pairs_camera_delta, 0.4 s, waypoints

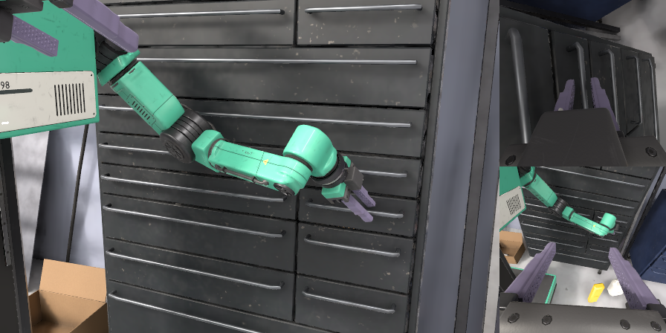R -157 -119 439, 30 13 95, 95 3 -30, 80. L 244 89 950, 62 54 58, -28 83 -47, 24. Camera 351, 1 -97 -22

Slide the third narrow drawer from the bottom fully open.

R: position x=+0 y=+0 z=+0 rotation rx=+0.0 ry=+0.0 rz=+0.0 | L: position x=+10 y=+9 z=+8 rotation rx=-0.1 ry=+0.2 rz=-0.1
